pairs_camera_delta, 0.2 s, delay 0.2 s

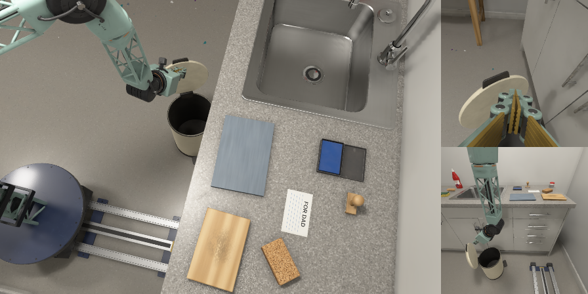R -169 -328 1449, 30 -36 88, 90 40 -14, 0. Camera 1894, 1 -34 -94

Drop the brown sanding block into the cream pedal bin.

position x=+11 y=+41 z=-92 rotation rx=-2.2 ry=+0.8 rz=+6.4 grip=+1
